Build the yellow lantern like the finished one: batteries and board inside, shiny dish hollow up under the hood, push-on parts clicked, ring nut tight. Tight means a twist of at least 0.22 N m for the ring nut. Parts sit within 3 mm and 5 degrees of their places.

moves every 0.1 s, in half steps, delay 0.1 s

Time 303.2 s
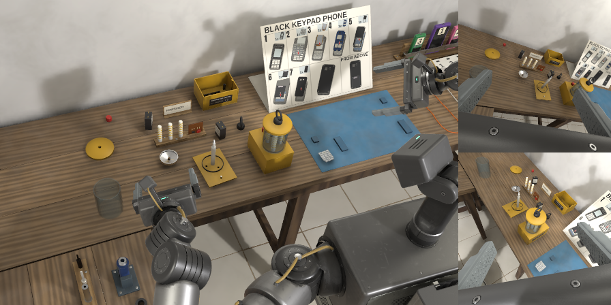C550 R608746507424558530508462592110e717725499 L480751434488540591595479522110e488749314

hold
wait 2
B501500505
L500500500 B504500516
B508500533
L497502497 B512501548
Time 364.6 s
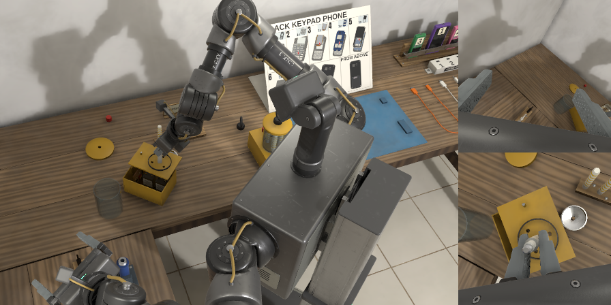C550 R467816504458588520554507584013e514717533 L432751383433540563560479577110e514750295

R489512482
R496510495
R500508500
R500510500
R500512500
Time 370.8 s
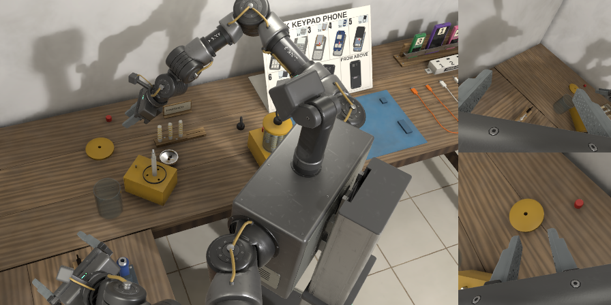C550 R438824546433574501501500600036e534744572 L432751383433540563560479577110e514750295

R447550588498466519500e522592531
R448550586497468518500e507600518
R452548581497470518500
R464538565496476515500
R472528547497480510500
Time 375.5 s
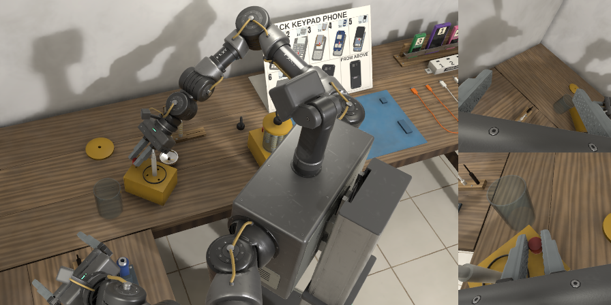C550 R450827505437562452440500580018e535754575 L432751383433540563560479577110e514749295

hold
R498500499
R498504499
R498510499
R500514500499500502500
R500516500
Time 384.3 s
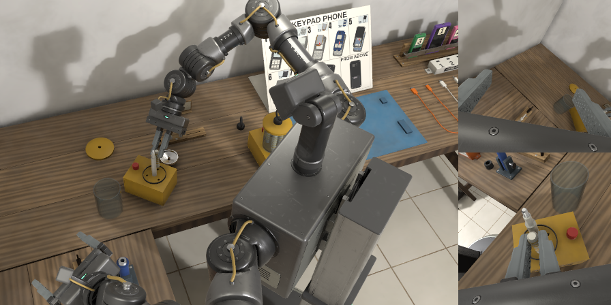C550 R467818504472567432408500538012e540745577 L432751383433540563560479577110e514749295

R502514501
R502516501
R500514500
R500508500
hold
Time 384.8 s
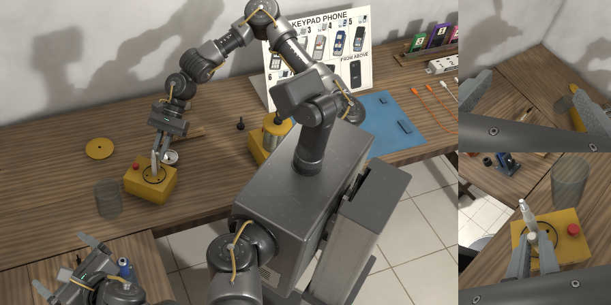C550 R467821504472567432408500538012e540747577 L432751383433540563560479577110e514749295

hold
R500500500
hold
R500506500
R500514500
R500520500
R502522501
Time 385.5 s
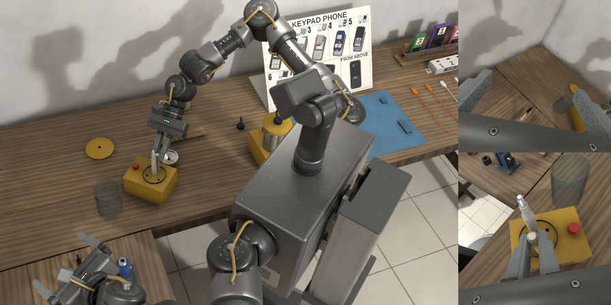C550 R467822504472567431408500538012e540748577 L432751383433540563560479577110e514749295

R502528501
R500532500
R500532500501500496500
hold
R500528500
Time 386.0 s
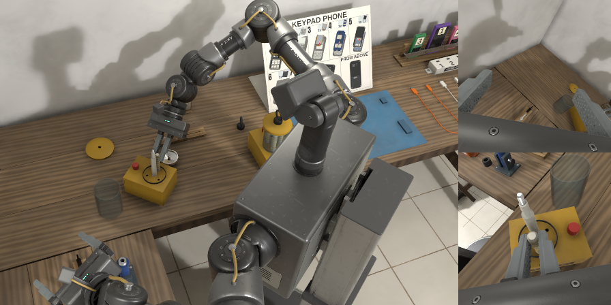C550 R467822504471565430408499538012e540749578 L432751382433540563560479577110e514749295

R500520500
R500512500
R503506500
R503504500
hold
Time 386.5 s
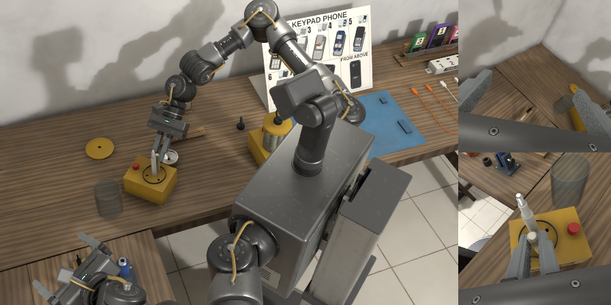C550 R467822504471566431408500538012e540749578 L432751383433540563560479577110e514749295

hold
hold
R500500500500500500500
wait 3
R500500500500500500510
R500500500500500500509
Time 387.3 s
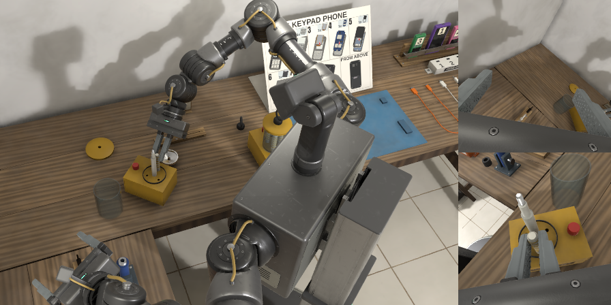C550 R467822504471566431408500538015e540749578 L432751383433540563560479577110e514749295

hold
hold
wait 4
R508484519502500497503
R517470538
R521460556504504498500
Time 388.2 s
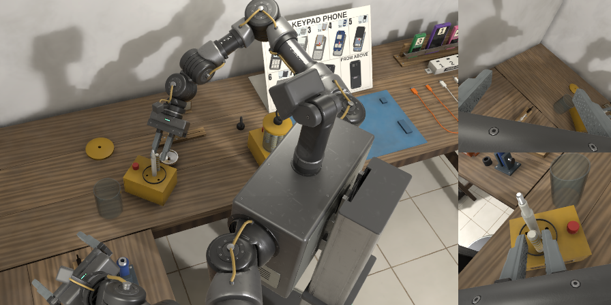C550 R468820507472567431408501538024e542746579 L431751383433540563560479577110e514749295

R522466564507510498500
R517482570511522496500
R512504571514530491500
R510520570516534489500
R508520569518536489500
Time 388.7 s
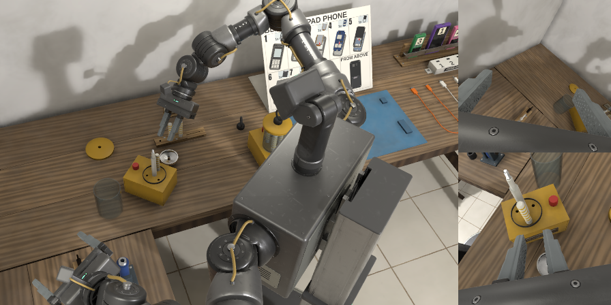C550 R472817523464574443416501554024e553741583 L432751383433540563560479577110e514749295

R510522570517538488500e522480504
R510520570517538488500
R513522570515536486500
R512520567514536485500
R511520566512534484500
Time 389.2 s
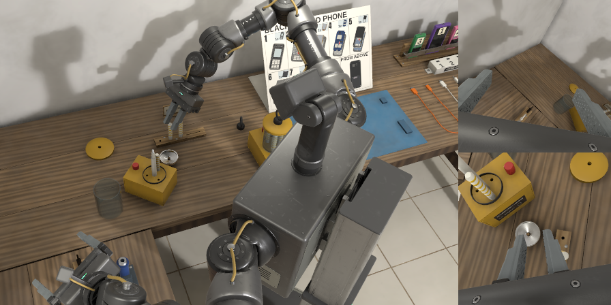C550 R475822540459584465436500577024e557737584 L432751383433540563560479577110e514749295

R510518563512534484500
R510514550510526487500e500502500
R508510536507518490500e502512504
R504506521504510495500e500512503
Re500500500
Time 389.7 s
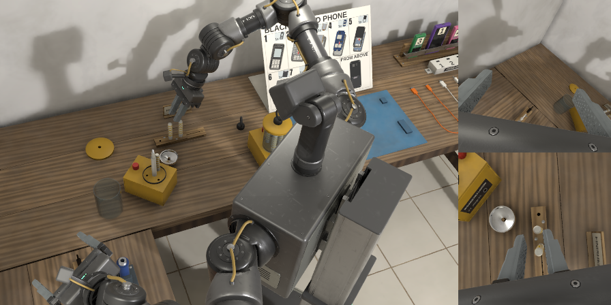C550 R477825551461590479453500588024e558738584 L432751383433540563560479577110e514749295

hold
hold
hold
hold
R495518496
R490536493
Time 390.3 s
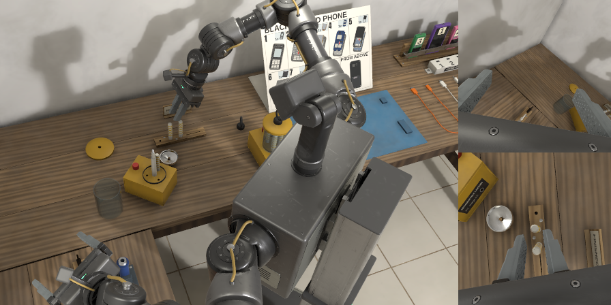C550 R477825551461590479453500588024e557738584 L432751383433540563560479577110e514749295

R489548492
R489546494
R492542497
R494536498
R497522498
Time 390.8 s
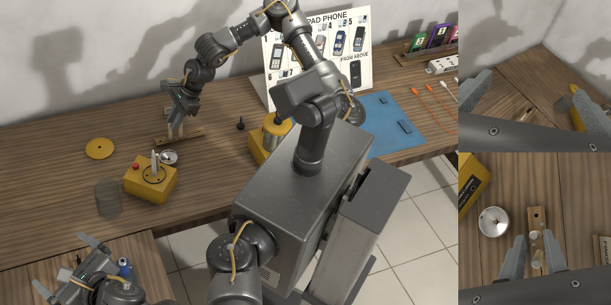C550 R474836549462590479453500588024e553745584 L432751383433540563560479577110e514749295

hold
hold
hold
R500498500500500500483
R499500502
hold
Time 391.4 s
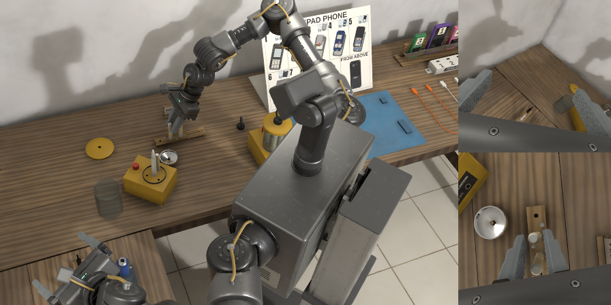C550 R474838549462590479453500588020e552746583 L432751383433540563560479577110e514749295

R500500500
R501496498
R501476498
R502452497
R512434487500508500504
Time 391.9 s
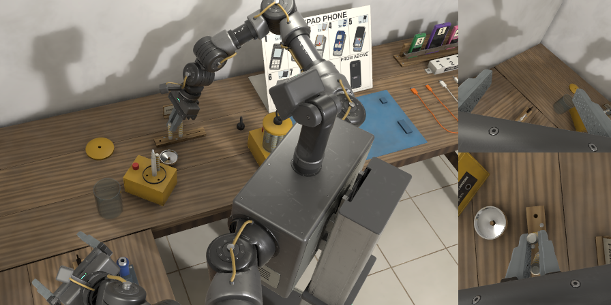C550 R474835549462590480453500588011e553743583 L432751383433540563560479577110e514749295

R529432472500516500500
R544444451500526500500e521452496
R553456432500532500500e507452488
R550468420498538499500e481450476
R537472413498540499500
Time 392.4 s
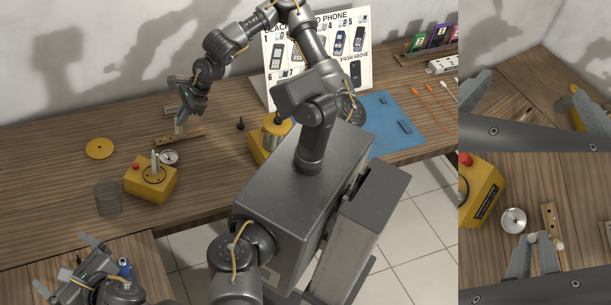C550 R483822539458590487470500595011e556732581 L432751383433540563560479577110e514749295

R519478407500540500500
R504486401501538498500
R491490398501538498500
R481490398498540499500e380440363
R468490406500542500500
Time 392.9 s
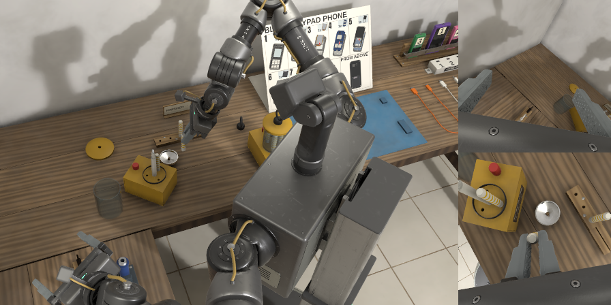C550 R485818516456590501501500600011e532719559 L432751383433540563560479577110e514749295

R454490415500540500500
R437492428500538500500
R430496437499536502500
R444508455499528502500
R463518472499518502500
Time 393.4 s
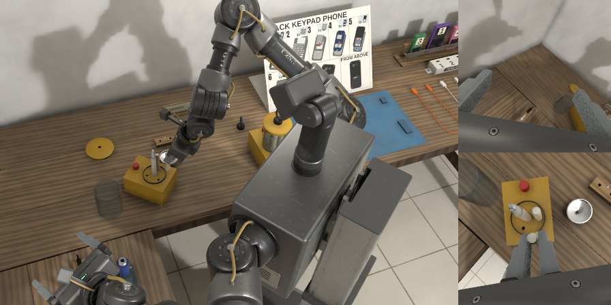C550 R472816498459590514532500595011e514715531 L432751383433540563560479577110e514749295

R484516488500508500500
hold
hold
hold
hold
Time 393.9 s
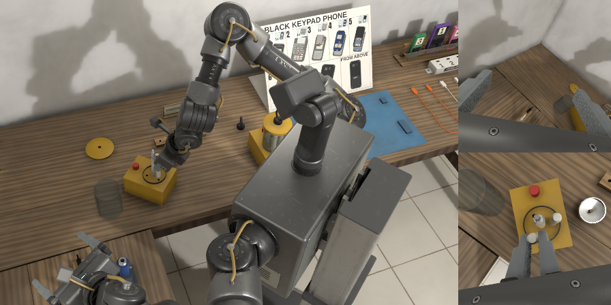C550 R469818495460590517537500593011e512717528 L432751383433540563560479577110e514749295

R499502502
R499504502499500502500
R499510502
R500514500e495506494
R500516500
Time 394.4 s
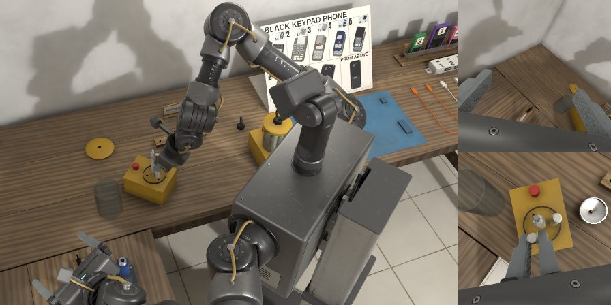C550 R469820496459590516537500593011e511718528 L432751383433540563560479577110e514749295

R500514500
hold
R500504500
hold
hold
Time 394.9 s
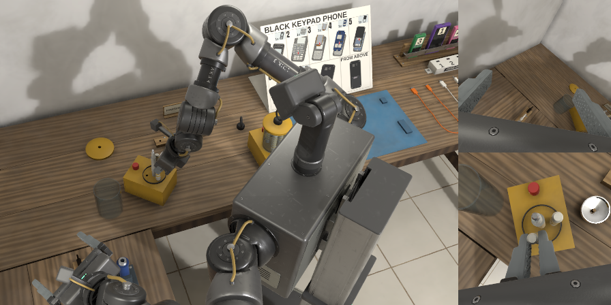C550 R469822496459590516537500593011e510719528 L432751383433540563560479577110e514749295

hold
R500508500
R500518500
R500522500
R500524500
R500526500
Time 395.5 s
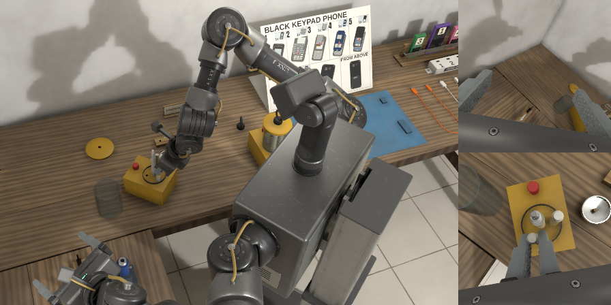C550 R469823495458589517538500593012e509720527 L432751383433540563560479577110e514749295

R500530500
hold
hold
R500520500
R500512500
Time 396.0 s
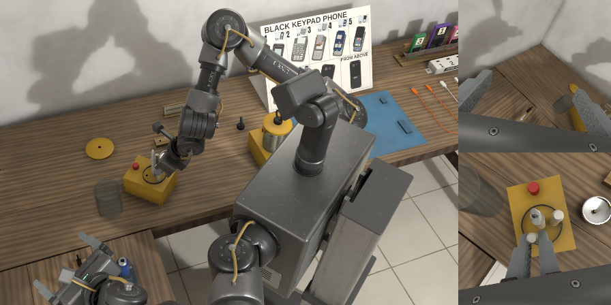C550 R469824495457589517538500593011e509720527 L432751382433540563560479577110e514749295

R500506500
R500502500
R500500500
hold
hold
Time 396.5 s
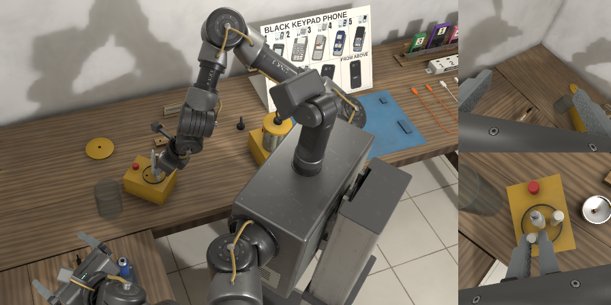C550 R469823495458589516537500593011e510720528 L432751383433540563560479577110e514749295

R502500501500500497510
hold
hold
hold
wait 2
R500474500
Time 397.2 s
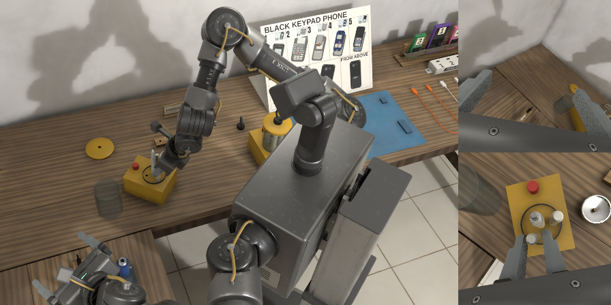C550 R469823496460590516537500593021e510720528 L432751383433540563560479577110e514749295

R502448501500500500503
R514432511498500499500
R533440522498498493500
R561470546495494486500e555466564
R580504567493492482500e555490586
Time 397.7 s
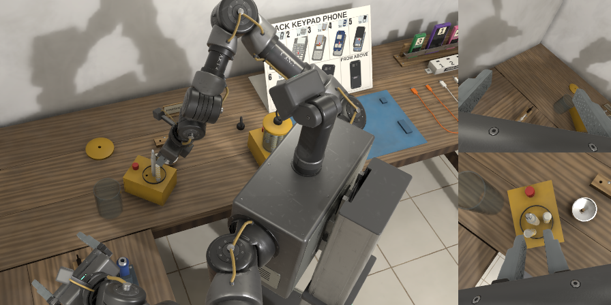C550 R474811499463592514536500593024e519711535 L432751382433540563560479577110e514749295

R585526586491492478500e560514607
R575532596492492477500e565528614
R557534605492490477500e569538609
R538534613492490477500e569542599
R515532616494490475500
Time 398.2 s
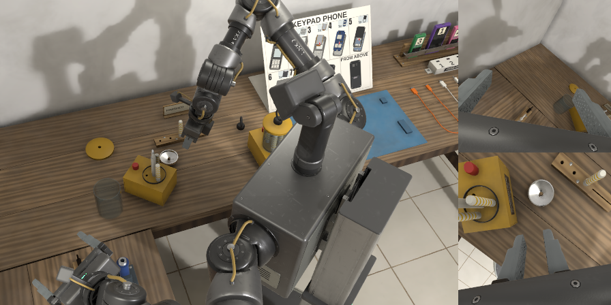C550 R490818523479598506529500596024e534717560 L432751383433540563560479577110e514749295

R495532616495492476500
R475530611495490476500
R461526606496492479500
R461520583498492483500e483540510
R469514562498494489500
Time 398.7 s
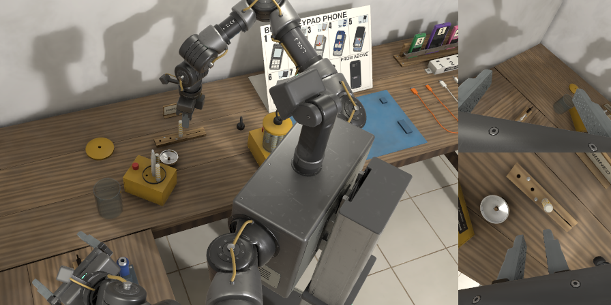C550 R485825548497600500522500598024e538726569 L432751383433540563560479577110e514749295

R483508532
hold
R500500500500500500500
hold
R500500500
